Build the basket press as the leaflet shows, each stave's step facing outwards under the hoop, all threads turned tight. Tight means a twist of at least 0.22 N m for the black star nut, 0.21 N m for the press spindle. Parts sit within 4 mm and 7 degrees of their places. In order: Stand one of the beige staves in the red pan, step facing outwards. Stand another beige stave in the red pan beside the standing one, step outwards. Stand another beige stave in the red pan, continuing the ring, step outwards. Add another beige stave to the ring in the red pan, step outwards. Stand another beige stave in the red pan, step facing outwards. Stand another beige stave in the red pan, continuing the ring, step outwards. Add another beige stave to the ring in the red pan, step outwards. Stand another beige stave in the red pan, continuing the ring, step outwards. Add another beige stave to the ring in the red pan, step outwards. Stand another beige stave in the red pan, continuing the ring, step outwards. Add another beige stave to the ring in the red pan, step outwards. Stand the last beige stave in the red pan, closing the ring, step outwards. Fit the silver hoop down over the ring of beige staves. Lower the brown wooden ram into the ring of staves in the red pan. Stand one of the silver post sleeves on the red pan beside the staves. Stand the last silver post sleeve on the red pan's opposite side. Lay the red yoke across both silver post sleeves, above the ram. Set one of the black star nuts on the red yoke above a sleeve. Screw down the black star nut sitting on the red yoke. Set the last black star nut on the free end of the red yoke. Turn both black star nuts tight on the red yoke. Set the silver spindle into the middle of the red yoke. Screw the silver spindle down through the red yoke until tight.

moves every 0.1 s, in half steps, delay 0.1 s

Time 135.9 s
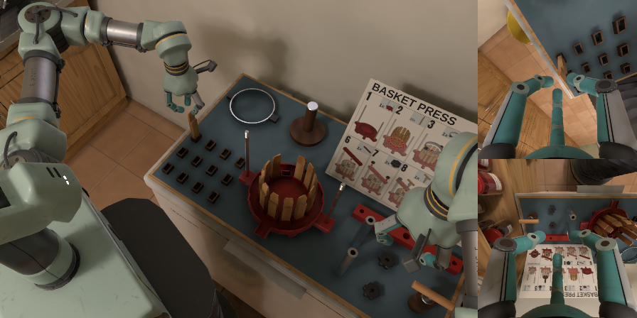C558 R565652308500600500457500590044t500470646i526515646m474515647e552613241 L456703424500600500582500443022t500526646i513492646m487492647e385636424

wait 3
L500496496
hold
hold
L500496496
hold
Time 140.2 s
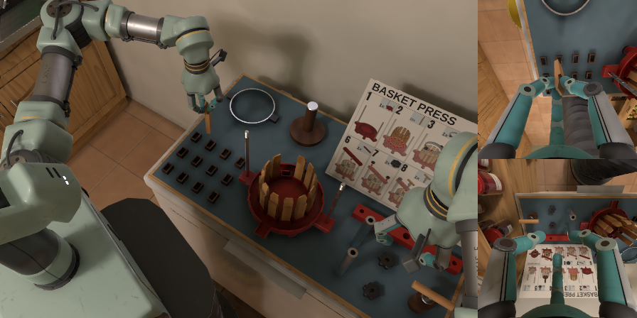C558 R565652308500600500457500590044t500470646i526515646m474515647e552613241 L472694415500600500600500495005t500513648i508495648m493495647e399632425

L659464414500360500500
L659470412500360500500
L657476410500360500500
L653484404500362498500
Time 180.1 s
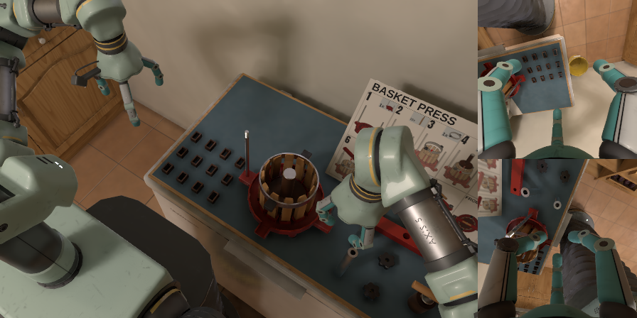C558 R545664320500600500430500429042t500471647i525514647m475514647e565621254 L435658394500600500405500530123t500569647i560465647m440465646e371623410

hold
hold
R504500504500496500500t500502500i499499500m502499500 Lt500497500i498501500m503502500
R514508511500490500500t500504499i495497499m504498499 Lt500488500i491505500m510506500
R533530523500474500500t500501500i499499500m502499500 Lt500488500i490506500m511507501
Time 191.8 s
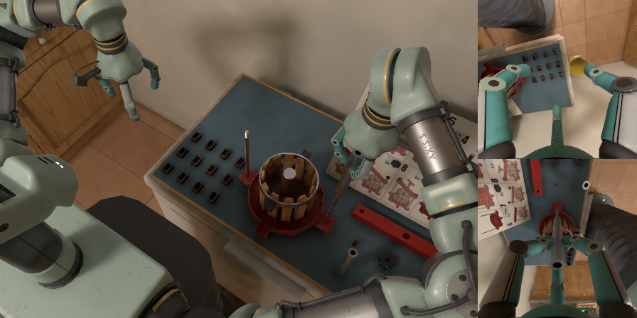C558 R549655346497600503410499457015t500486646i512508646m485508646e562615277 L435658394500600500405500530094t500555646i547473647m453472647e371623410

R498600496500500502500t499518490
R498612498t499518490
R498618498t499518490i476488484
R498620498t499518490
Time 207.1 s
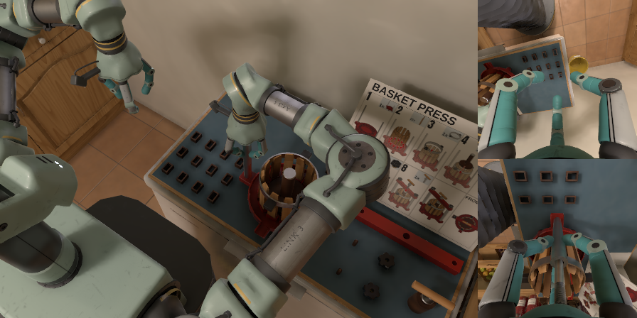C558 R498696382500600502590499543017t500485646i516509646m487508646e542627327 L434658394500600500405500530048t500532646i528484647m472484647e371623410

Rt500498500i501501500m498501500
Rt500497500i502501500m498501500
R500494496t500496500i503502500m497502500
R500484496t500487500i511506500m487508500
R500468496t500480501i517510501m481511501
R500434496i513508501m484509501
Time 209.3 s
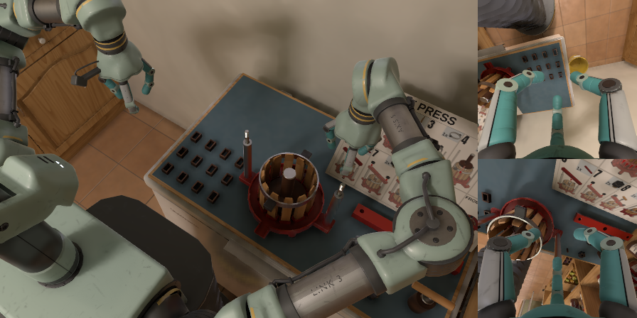C558 R557681366500600501566501425062t500461647i533519647m466519646e560622295 L434658394500600500405500530048t500532646i528484647m472484647e371623410

R635582407498608500500
R629590407498608500500
R623600411498608498500
R611614416498606498500
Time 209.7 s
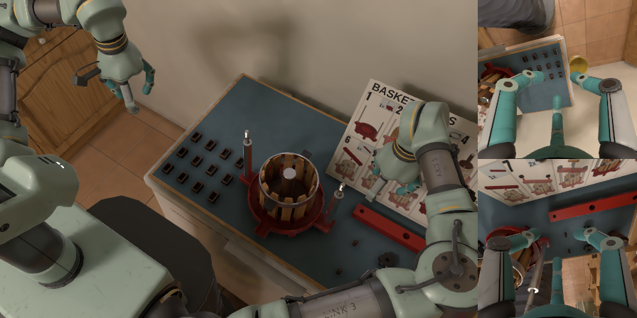C558 R579694353499600501514501401062t500461647i533519647m466519646e566632283 L435658394500600500405500530048t500532646i528484647m472484647e371623410

R599626424498604498500
R578630439500588498500
R556626456500568498500
R533604473500542498500
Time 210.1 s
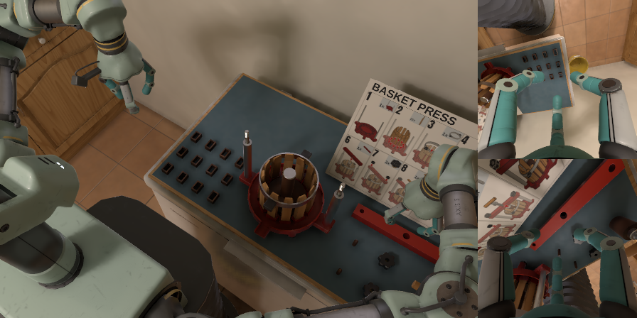C558 R595713341499600500460500408062t500461647i533519647m466519646e569643276 L435658394500600500405500530048t500532646i528484647m472484647e371623410

R515576485
R504544494
hold
hold
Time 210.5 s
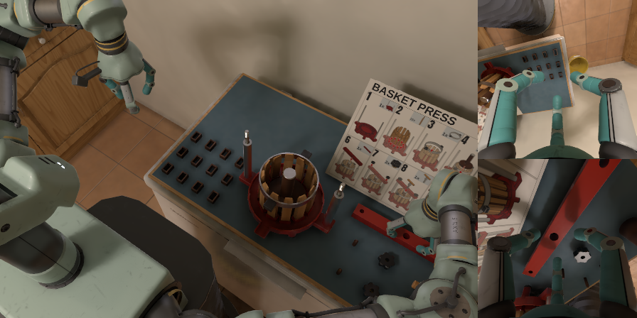C558 R600728338500600500444500417062t500461647i533519647m466519646e569652276 L435658394500600500405500530048t500532646i528484647m472484647e371623410

hold
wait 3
R496496500
R492496500
hold
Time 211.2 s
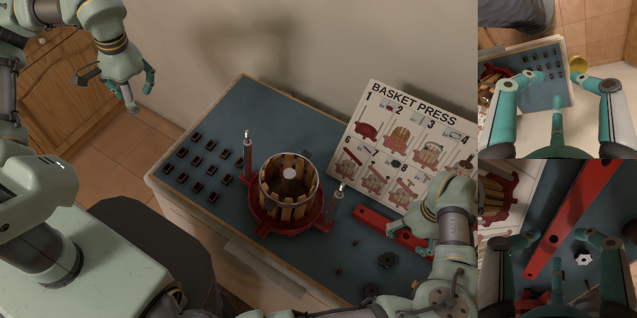C558 R600728338500600500444500417062t500461647i533519647m466519646e569652276 L435658394500600500405500530048t500532646i528484647m472484647e371623410

R494496500
hold
hold
R496502500500502500500
R494510500
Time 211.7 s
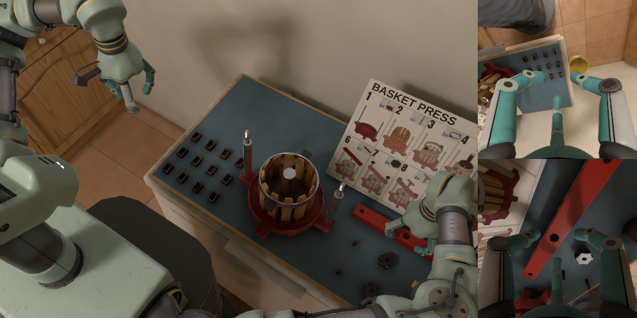C558 R599728338500600500444500417062t500461647i533519647m466519646e569652276 L435658394500600500405500530048t500532646i528484647m472484647e371623410

R492524500
R494534498
R496534498
R498528498
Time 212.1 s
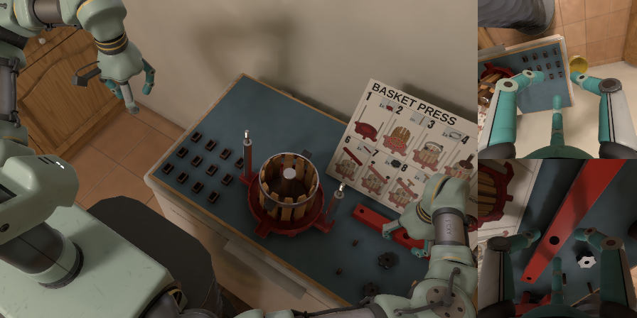C558 R599733338500600500443500418062t500461647i533519647m466519646e569654277 L435658394500600500405500530048t500532646i528484647m472484647e371623410

R496518498
hold
hold
hold
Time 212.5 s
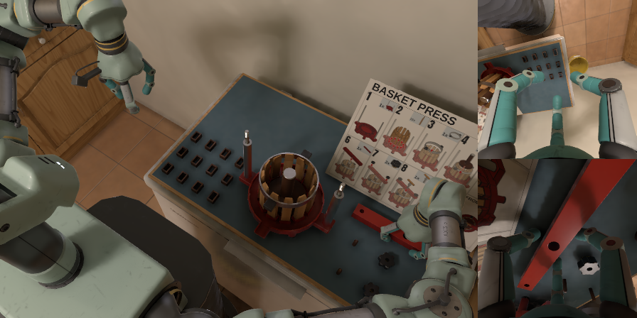C558 R598736338500600500443500418062t500461647i533519647m466519646e569656277 L435658394500600500405500530048t500532646i528484647m472484647e371623410

hold
Rt500510500i491495500m508496500
Rt500507503m508496501
Rt500513500i491495500m508496501
Rt500515498i493496499m506496500
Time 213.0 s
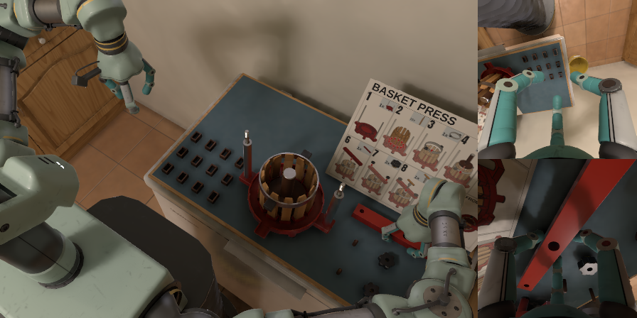C558 R598736338500600500443500418046t500469649i526516647m473516647e569656277 L435658394500600500405500530048t500532646i528484647m472484647e371623410

Rt500517496i492494498m506496499
R498496498t500517496i491492498m508493498
Rt500518495i492489497m509489497
Ri493485495m509486495
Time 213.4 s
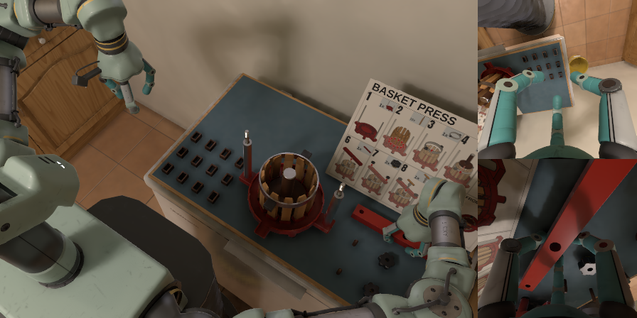C558 R599736338500600500443500418041t500473649i523517648m476518648e569656277 L435658394500600500405500530048t500532646i528484647m472484647e371623410

Ri494484495m507484495
Rm507484495
hold
hold
R498484500
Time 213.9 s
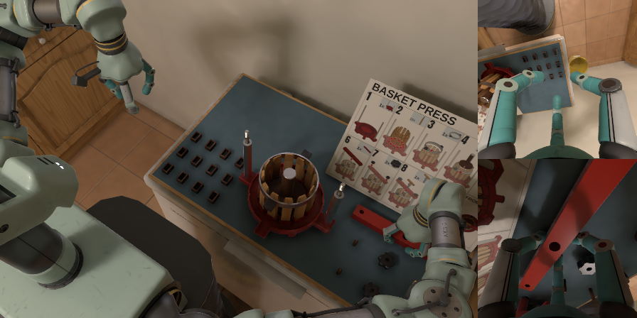C558 R598735338500600500443500418040t500472649i523516647m476516647e569656277 L435658394500600500405500530048t500532646i528484647m472484647e371623410

R496466502
R486434511
R471402523
R448372542
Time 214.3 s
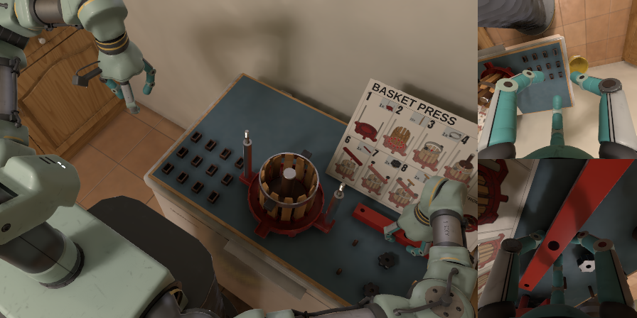C558 R598731339500600500443499418040t500471650i523515647m477515647e569652276 L435658394499600500405500530048t500532646i528484647m472484647e371623410

R426358557
R411354571
R403358576
R397362576
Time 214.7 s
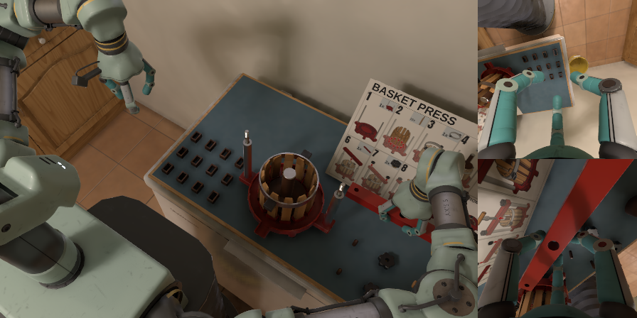C558 R589714346500600500443500418040t500470650i523515647m477515647e569644279 L435658394500600500405500530048t500532646i528484647m472484647e371623410

R391366572
R382368562
R374372555
R368376543
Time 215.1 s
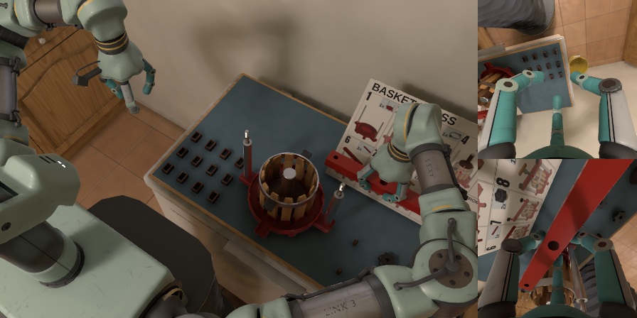C558 R571691359500600500443500418040t500470650i523515647m477515647e565631289 L435658394499600500405500530048t500532646i528484647m472484647e371623410

R361384533
R365396523
R377410517
R402434512
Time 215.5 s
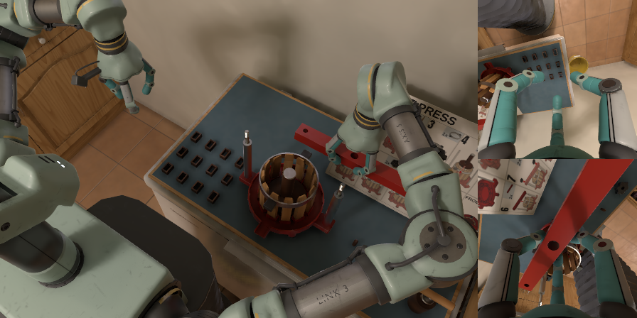C558 R551675365500600500443500418040t500470650i523514647m477515647e560621295 L435658394500600500405500530048t500532646i528484647m472484647e371623410

R428456507
R458476502
hold
R492492498
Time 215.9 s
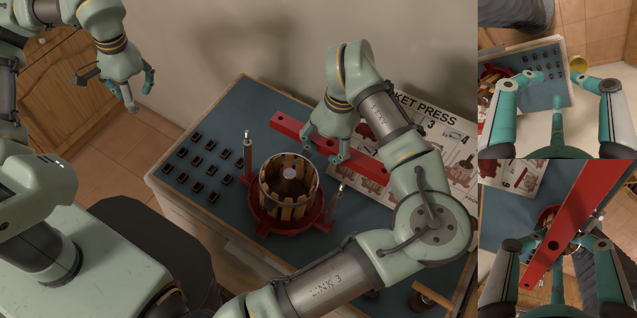C558 R540669366500600500443500418040t500470650i523514647m477515647e558618298 L434658394500600500405500530048t500532646i528484647m472484647e371623410

hold
hold
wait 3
R500496496
hold
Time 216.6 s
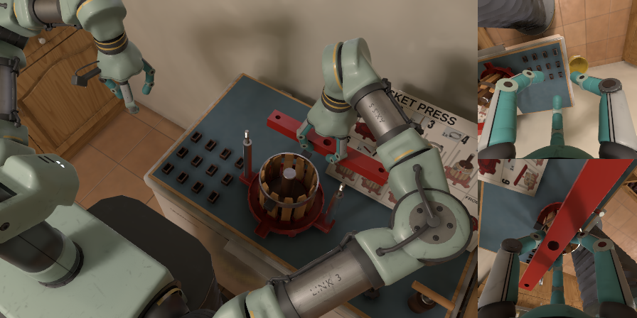C558 R539668366500600500443500418040t500470650i523514647m477515647e558618298 L435658394500600500405500530048t500532646i528484647m472484647e371623410

hold
hold
hold
R488494494502500498500
R476494493
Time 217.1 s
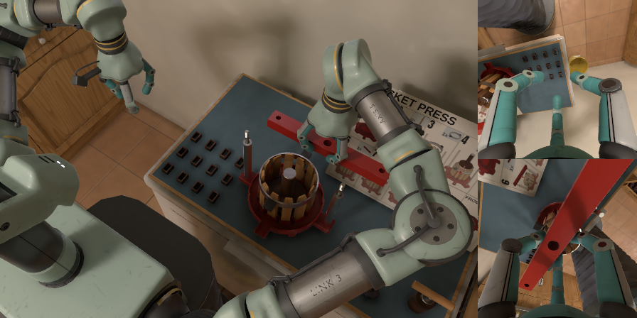C558 R540669366500600500443500418040t500470650i523514647m477515647e558618298 L435658394500600500405500530048t500532646i528484647m472484647e371623410

R454494490504500498500
R436496488506502498500
R423498485506502496500
R419498485506502496500
